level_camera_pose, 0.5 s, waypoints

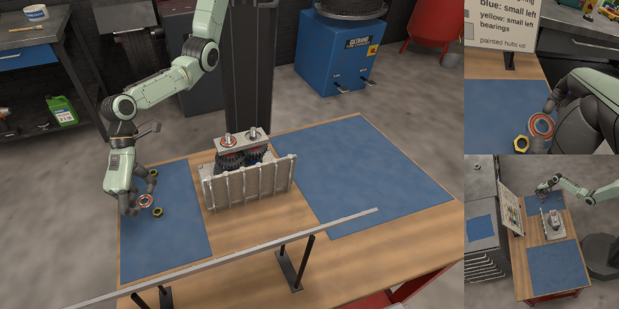R -276 595 423, 26 96 -8, -31 1 -95, 24, tips 22 26 129, 23 85 131, 8 54 76, -13 50 69. Base. Camera 666, -4 70 71, 100 6 0
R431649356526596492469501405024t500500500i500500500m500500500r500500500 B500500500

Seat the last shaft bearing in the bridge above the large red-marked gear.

R448632367526596490461501408009t501513496i502487495r500502499
